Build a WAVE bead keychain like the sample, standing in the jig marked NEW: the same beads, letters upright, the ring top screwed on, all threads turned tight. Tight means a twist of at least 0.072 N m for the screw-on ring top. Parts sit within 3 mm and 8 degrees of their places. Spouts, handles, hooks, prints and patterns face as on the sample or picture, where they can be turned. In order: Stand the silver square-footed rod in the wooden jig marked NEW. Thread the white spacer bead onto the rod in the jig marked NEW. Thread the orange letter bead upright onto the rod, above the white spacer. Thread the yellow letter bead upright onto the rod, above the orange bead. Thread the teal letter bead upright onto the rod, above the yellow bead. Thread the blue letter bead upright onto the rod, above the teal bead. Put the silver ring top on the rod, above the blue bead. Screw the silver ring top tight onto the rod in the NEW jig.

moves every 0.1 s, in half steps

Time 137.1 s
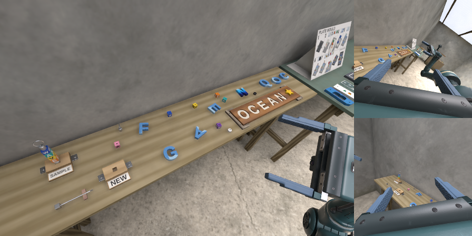C550 R553573292408508539532458585110e620642266 L473577230568507573569462439110e434632142

hold
B504498498
B514493494
B527487487
B540480482
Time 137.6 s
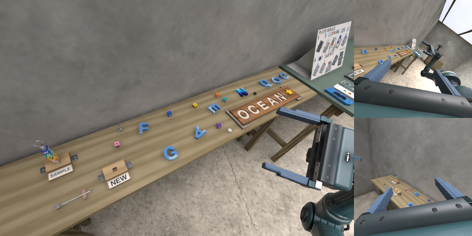C550 R554573299409508541535458584110e620642270 L471577239570507571568462437110e432632150

B549475477
B555472475
B555472474
B551474476
B543478480
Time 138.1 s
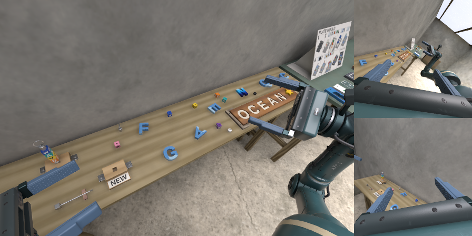C550 R556573328413508549542459581110e620642292 L469577275576507565562462432110e422632189

B533484485
B520491491
hold
hold
hold
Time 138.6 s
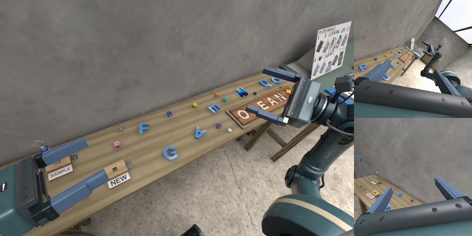C550 R557573334414508551543458580110e620642300 L469577284577507563561462430110e419632203

hold
hold
hold
R494502500493498502460 L490500485500496500500
R487504500486498504460 L477500466500490500500
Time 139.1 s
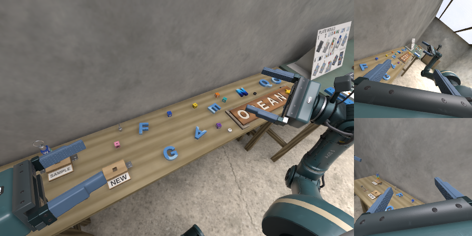C550 R556573335414509550543461582104e620641300 L467577282576507565562462432110e419632201

R475508499475496507460 L459500440500482500500
R465512498467494511460 L448500422500476500500
R461514497463492512460 L441500410500474500500
R461516497463492512460 L439500409500474500500e512506383
R461516499463492512460 L444500415500474500500e522510398
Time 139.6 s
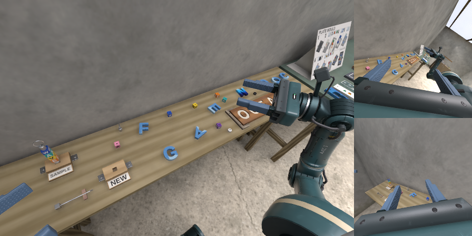C550 R547577334410514541541491591059e621639301 L453577261560507580576462447110e418633175

R458518500461492511466 L451500425500478500500e528514421
R459516498461492511500 L465500444500484500500e523514451
R461516499463492512500 L477500464500490500500
R461516499463492512500 L488500484
R461516499463494512500
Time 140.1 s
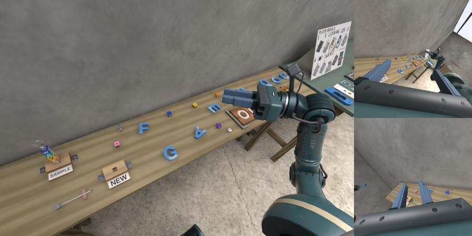C550 R536581334406516530533527590029e622637302 L446577251551507586581462455110e423636162

R459516498461494511500
R459516498461492511500
R457516496462492509500
R456516493462494509500
R454516493462494508500
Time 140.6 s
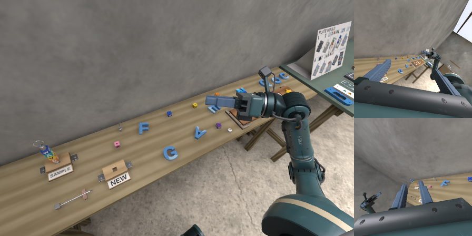C550 R525585333403516518524560577029e621636304 L446577251551507586581462455110e423636162

R454516493460494507500
R453516490461494505500
R453518490462494503500
R452518488462494503500
R450518487460494501500
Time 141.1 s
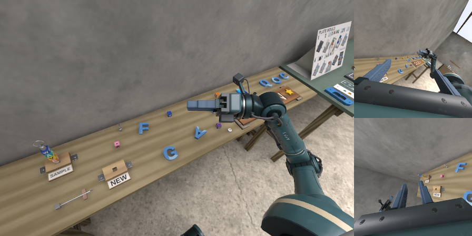C550 R512590330402517507518584552029e619632309 L446577251551507586581462455110e423636162

R448520487461494499500e472492525
R446520484461492499500
R445520482459492496500
R445520482460494494500
R444520479462494493500
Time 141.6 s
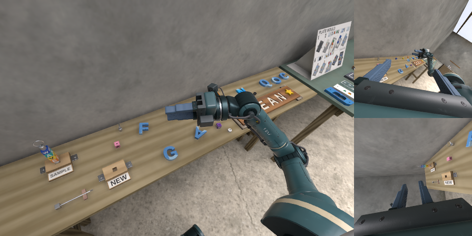C550 R498595326402520495519596520029e610631315 L446577251551507586581462455110e423636162

R442520477462492493500
R443520475461492491500
R443522475462492489500
R442522472462494487500
R440524472463494485500
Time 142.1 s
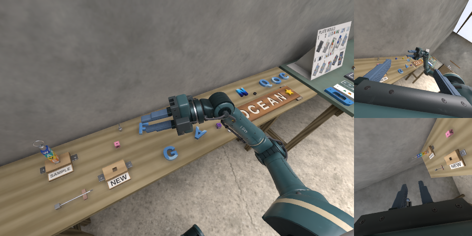C550 R483601318405526480528595488029e595633321 L446577251551507586581462455110e423636162

R440524472463494485500
R440524470465496483500
R439526467466498482500
R439528467466498480500
R439530467467500478500
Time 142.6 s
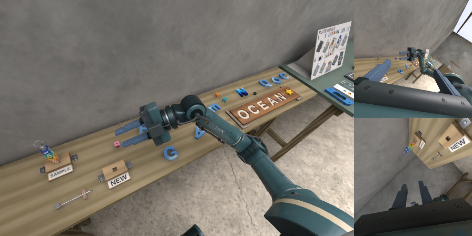C550 R467608310411533468544581461029e578634323 L446577251551507586581462455110e423636162

R439530465468500476500
R440532463470502474500
R441534461471504471500
R443536460474504469500
R445536461478506468500
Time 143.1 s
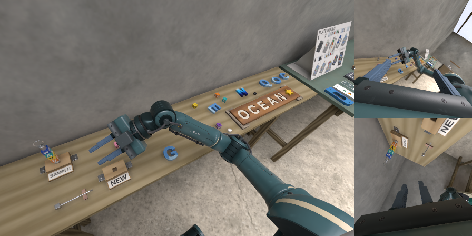C550 R451617300420545460560555442029e560632322 L446577251551507586581462455110e423636162

R445538461481506467500
R445540461481508465500
R443544460481508465500
R441544461483510466500e427486472
R438550463485514466500
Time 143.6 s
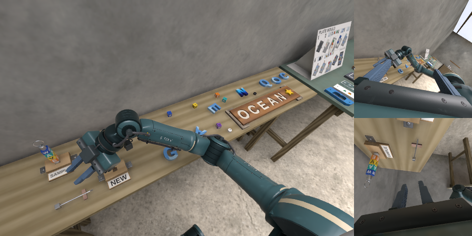C550 R436628290434561457568524430029e542627318 L446577251551507586581462455110e423636162

R437556465489518466500
R442566470495522467500
R451572477501524467500
R468578488503524470500
R485576495504520474500
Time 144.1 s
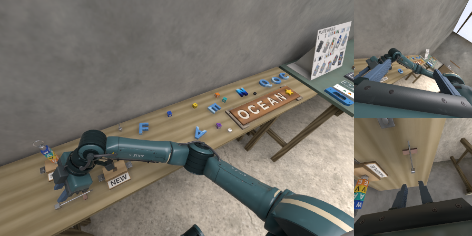C550 R424646284447578467556504417029e526623308 L446577251551507586581462455110e423636162

R498562501501516482500
R501540502502510488500
R501518502
hold
R501500498500500500500
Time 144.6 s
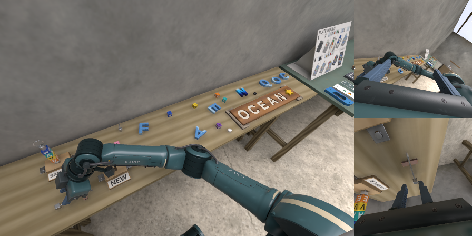C550 R424653284451582471551500414029e524624306 L446577251551507586581462455110e423636162

hold
R500500500
hold
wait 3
R502512499500500500494
R504524495500502500500
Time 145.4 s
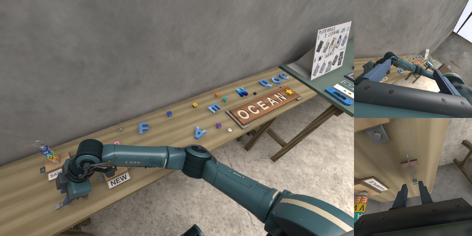C550 R424655284451582471551500414024e525624306 L446577251551507586581462455110e423636162

R506532495
R505528497
R502524501
R500518500
R500510500
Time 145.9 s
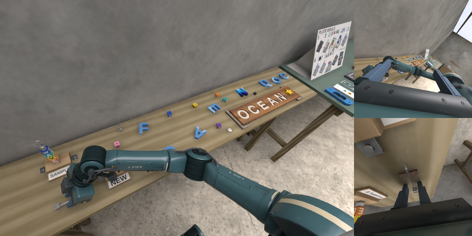C550 R425661283450582471551500414023e526628305 L446577251551507586581462455110e423636162

hold
hold
R500500500500500500476
hold
hold
hold
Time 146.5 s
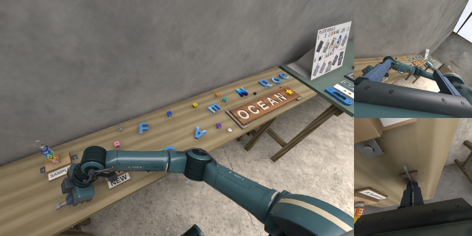C550 R425661283450582471551500414003e526628305 L446577251551507586581462455110e423636162

hold
hold
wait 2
R500496500504496501500
R500490500509490505500
R499480502516482509500
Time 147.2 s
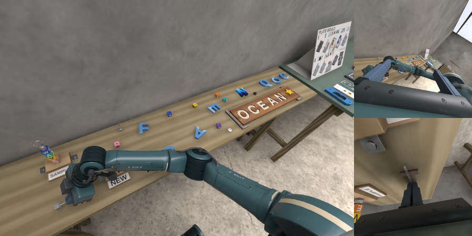C550 R425660283450582472555505416002e526628306 L446577251551507586581462455110e423636162

R499474502521476513500
R501470502525472514500
R503474503525470514500
R505476506525470514500
R508480507523472515500
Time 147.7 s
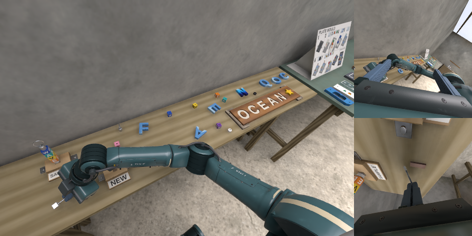C550 R426653284446581477571529437002e527624309 L446577251551507586581462455110e423636162

R514482510523472515500
R516486511525472514500
R517488511525472514500
R517488511525472514500
R519488514525472514500
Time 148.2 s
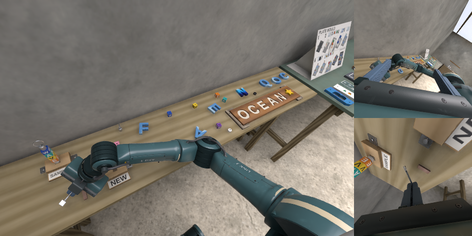C550 R430649287441578480579550465002e533623314 L446577251551507586581462455110e423636162

R521490515525472514500
R523492515523472513500
R521492515523472513500
R521492515525472514500
R523492513525472514500
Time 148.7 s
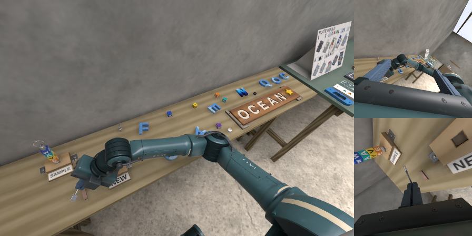C550 R435647290437575482577563494002e541623319 L446577251551507586581462455110e423636162

R523492513525470516500
R523494513523470515500
R521494515523472513500
R521492515525472514500
R521492513525472514500
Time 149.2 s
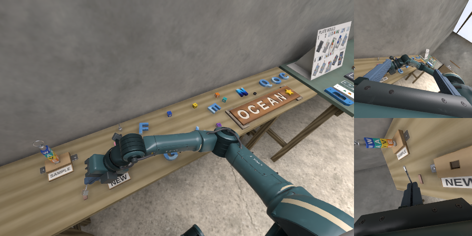C550 R441645295432570480564570532002e549622323 L446577251551507586581462455110e423636162

R521492513525472514500
R519492512525472514500
R519492512525472514500
R521494513523472515500
R521494513523472515500
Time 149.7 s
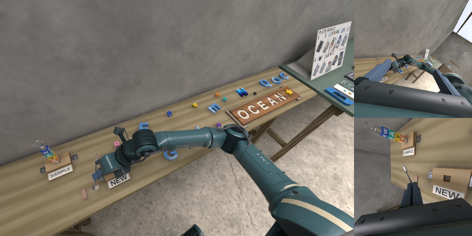C550 R447643298428566477543567560002e557621326 L446577251551507586581462455110e423636162

R519492512525472514500
R520492510525472514500
R520492510525470514500
R521494513525470514500
R519494512525472514500
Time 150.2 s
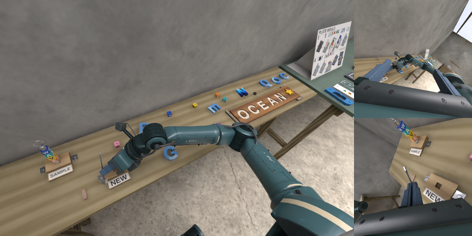C550 R452641301426562473516555582002e565621328 L446577251551507586581462455110e423636162

R520494510525472514500
R520496510525472514500
R520496510525472514500
R518496510525472516500
R519496508525470516500
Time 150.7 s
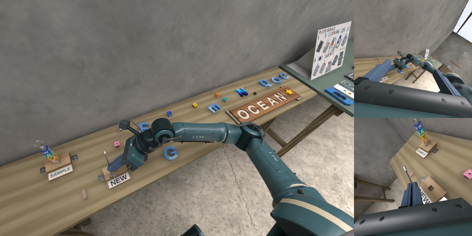C550 R457640303426559468488535593002e571621329 L446577251551507586581462455110e423636162

R519498508525470514500
R516500509525472514500
R514504508525472514500
R511508505523472513500
R508512502523474513500
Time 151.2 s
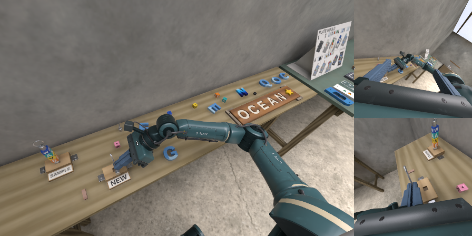C550 R461641305428557461461512591002e575622328 L446577251551507586581462455110e423636162

R502516501521476513500
R501514498516482509500
R501510498509488505500
hold
R500502500502498501500
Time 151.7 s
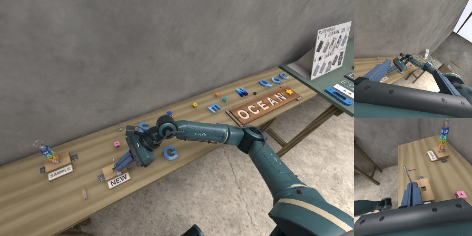C550 R461644305429557459450500587002e574624328 L446577251551507586581462455110e423636162

hold
hold
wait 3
R488502511
R477504520500502500500
R472508523
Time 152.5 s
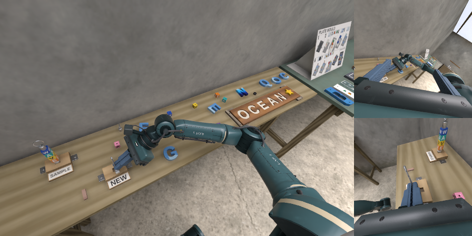C550 R459644307429557459450500587002e572624328 L446577251551507586581462455110e423636162

R475512520
R485516514
R494516507
R499518502
R500518500
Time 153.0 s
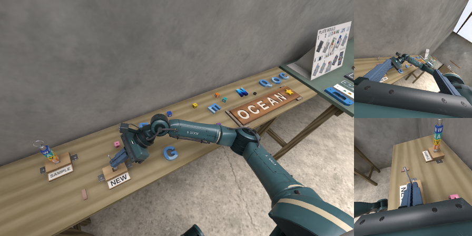C550 R455648310429557459450500587002e569626327 L446577251551507586581462455110e423636162

R500518500
R500516500
R500510500
hold
hold
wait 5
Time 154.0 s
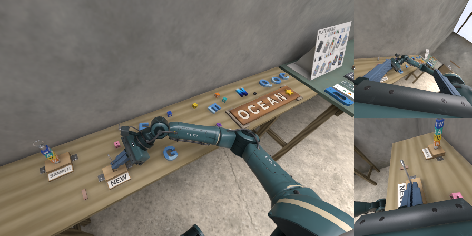C550 R455651310429557459450500587002e569627326 L446577251551507586581462455110e423636162

R499496498500496500500
R499494498499488502500
R497494497499478502500
R497498497497472503500
R497498497497476503500
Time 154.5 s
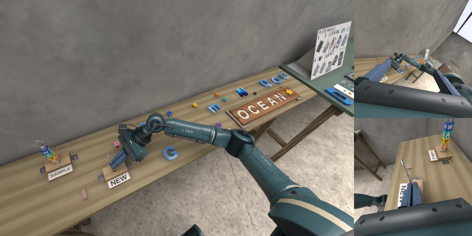C550 R455650309435556448437500578002e565627325 L446577251551507586581462455110e423636162

R497500495497484503500
hold
hold
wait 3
R501502502
hold
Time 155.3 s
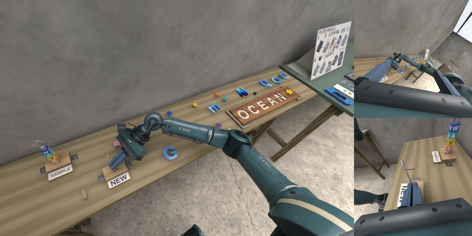C550 R455650308437554444434500575002e563628325 L446577251551507586581462455110e423636162

hold
hold
R500504500
R500510500
R500514500
R498514499
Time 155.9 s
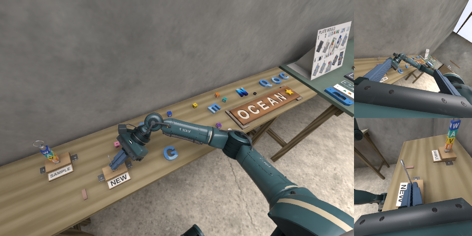C550 R455652309437554444434500575002e563628324 L446577251551507586581462455110e423636162

R500514500
R500510500
R500506500
hold
R500504500501500498500
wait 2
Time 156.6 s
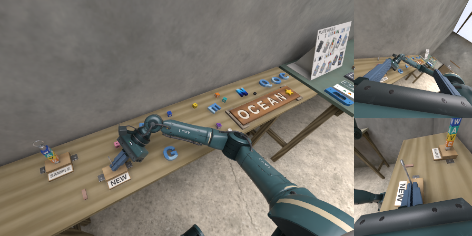C550 R455654309437555444434500575002e563629324 L446577251551507586581462455110e423636162

R500504500502500501523
hold
R500500500500500500500
hold
R500500500
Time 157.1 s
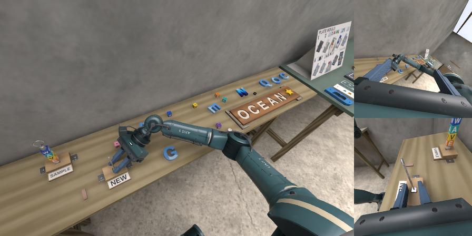C550 R455654309437555445434500575025e563629324 L446577251551507586581462455110e423636162

hold
R502500501
R515494513
R532490526500502500500
R561488541501508498500
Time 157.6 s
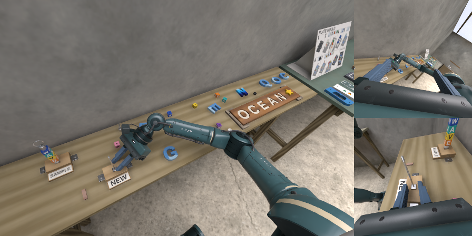C550 R457654310437555445434500575025e565629325 L446577251551507586581462455110e423636162

R586488548501516498517
R601488553501522498500
R606490550500526500500
R607492546499528498500e626470490
R608494545499530498500
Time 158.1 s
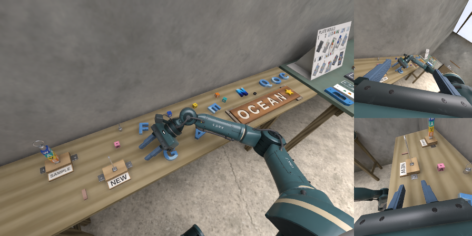C550 R480651323429556457448500586042e594625325 L446577251551507586581462455110e423636162

R608494545501532498500
R608496543501532498500
R608496543501530498500
R608496543499530498500
R610494545499532498500
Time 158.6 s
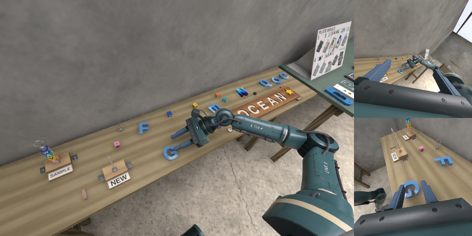C550 R511649335420557481477501597042e623611315 L446577251551507586581462455110e423636162

R610496545501532498500
R608496543501532498500
R608496543501532498500
R608496543501532498500
R608498543499532498500
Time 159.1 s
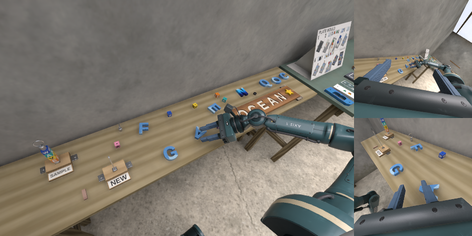C550 R540648347419559505506501600042e638587301 L446577251551507586581462455110e423636162

R606498542499532498500
R605500541501532498500
R603500541501532498500
R601504540501532498500
R592510540499532498500
